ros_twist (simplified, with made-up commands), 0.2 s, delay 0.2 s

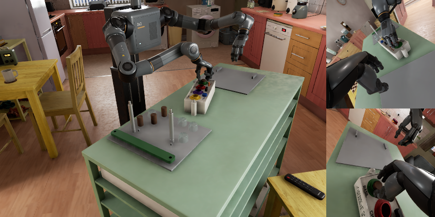R 496 58 967, -4 0 -100, 50 87 -2, 34, tips 17 21 124, 26 72 125, 6 72 125, -13 41 62. L 595 267 1049, 0 0 -100, -18 98 0, 43, tips 16 -17 124, 26 -76 125, 6 -76 124, -13 -40 66. Base. Camera 1159 -1085 1512, -57 66 -49, 77 63 -5

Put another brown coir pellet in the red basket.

right_twist: {linear: {x: -0.006, y: -0.123, z: 0.048}, angular: {x: 0.00, y: 0.00, z: 0.15}}
right_gripper: {position: 0.042}
right_thumb: {thumb_x: 0.000, thumb_y: -0.007, thumb_z: 0.000}
right_index: {index_x: 0.000, index_y: 0.008, index_z: 0.000}
right_middle: {middle_x: 0.000, middle_y: 0.005, middle_z: 0.000}
right_ring: {ring_x: 0.000, ring_y: 0.000, ring_z: 0.000}
left_twist: {linear: {x: 0.000, y: 0.000, z: 0.000}, angular: {x: 0.00, y: 0.00, z: 0.00}}
left_gripper: {position: 0.043}
left_thumb: {thumb_x: 0.000, thumb_y: 0.000, thumb_z: 0.000}
left_index: {index_x: 0.000, index_y: 0.000, index_z: 0.000}
left_middle: {middle_x: 0.000, middle_y: 0.000, middle_z: 0.000}
left_ring: {ring_x: 0.000, ring_y: 0.000, ring_z: 0.000}
cmd_vel: {linear: {x: 0.000, y: 0.000}, angular: {z: 0.00}}
